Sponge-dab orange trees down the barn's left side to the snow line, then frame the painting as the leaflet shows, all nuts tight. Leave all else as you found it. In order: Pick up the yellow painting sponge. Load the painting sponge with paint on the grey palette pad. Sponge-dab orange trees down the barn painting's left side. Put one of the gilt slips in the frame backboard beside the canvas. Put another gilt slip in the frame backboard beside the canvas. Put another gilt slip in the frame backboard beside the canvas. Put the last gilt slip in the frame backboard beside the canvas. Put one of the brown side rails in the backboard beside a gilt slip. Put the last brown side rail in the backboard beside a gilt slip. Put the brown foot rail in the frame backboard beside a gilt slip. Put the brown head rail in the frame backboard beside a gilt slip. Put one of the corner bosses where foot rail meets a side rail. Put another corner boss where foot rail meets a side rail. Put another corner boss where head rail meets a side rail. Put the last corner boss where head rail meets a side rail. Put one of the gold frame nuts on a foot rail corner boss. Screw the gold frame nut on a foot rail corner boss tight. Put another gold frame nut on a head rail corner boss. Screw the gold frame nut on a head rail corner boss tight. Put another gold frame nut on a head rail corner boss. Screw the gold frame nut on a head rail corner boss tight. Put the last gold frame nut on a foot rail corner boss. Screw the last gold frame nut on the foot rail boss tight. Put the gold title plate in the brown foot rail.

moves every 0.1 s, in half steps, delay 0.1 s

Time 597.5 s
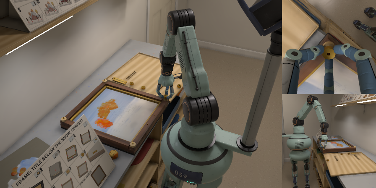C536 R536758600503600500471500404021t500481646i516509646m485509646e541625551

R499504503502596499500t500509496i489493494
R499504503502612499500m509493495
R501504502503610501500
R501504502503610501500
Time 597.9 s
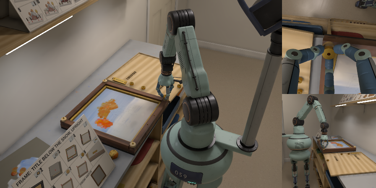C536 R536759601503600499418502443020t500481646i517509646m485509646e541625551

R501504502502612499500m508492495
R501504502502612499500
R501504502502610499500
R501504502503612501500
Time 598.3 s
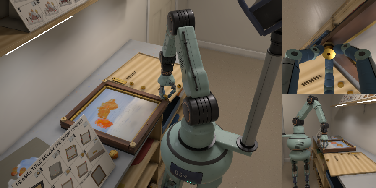C536 R536759601503600499403503524020t500481646i517509646m485509646e541625551

R501502502503614501500
R503502501502612499500
R502504499502612499500
R500502500504612500500
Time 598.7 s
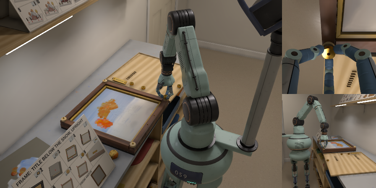C536 R536759601503600499464502593020t500481646i517508645m485509646e541626551

R502502499504612500500
R502502499502610499500
R500502500502612499500
R500502500503612501500
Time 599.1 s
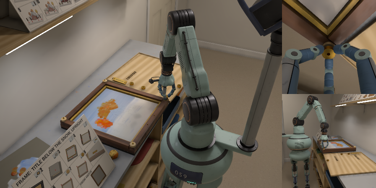C536 R536759601503600499537500593020t500481646i516509645m485509646e541625551

R500502500503612501500
R500502500503610501500
R500502500502610499500
R500502500502610499500
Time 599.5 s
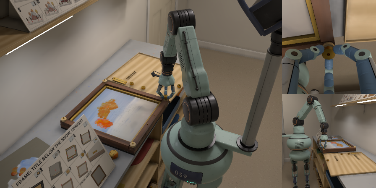C536 R536759601502600499594498533020t500481646i516509645m485509646e541625551

R500502500503614498500
R500502500503612498500i489495495m508492496
R500502500503610501500
R498502501503612501500
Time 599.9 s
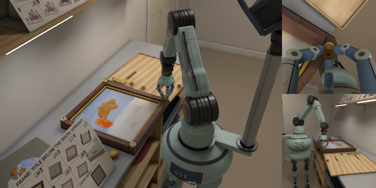C536 R536759601503600499587497451021t500481646i516509645m484508646e541625551

R498502501502606499500
R498502501502564499500
R500502500502522499500
Ri490493495m510492495
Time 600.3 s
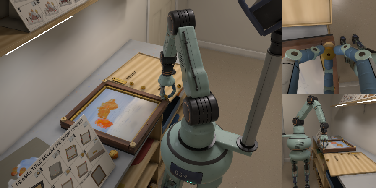C536 R536759601502600499543499410021t500481646i515510645m484508646e541625551

hold
Rt500507497i493495496m507494496
Rt500502499i497498499m503498499
Rt500499500i501501500m499501500
Rt500497500i502502500m497501500
Rt500497500i503502500m497501500
Ri502501500m498501500
R498500501500492500500m498502500
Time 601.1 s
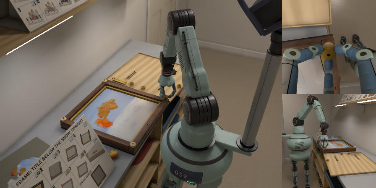C536 R536759601503600500543499410026t500478646i518511646m481510646e541625551

R498500501498452501500t500499500i501500500
R501500502497408499500i502500500
R501500502497388499500t500499501i502500501
R500500500498386501500
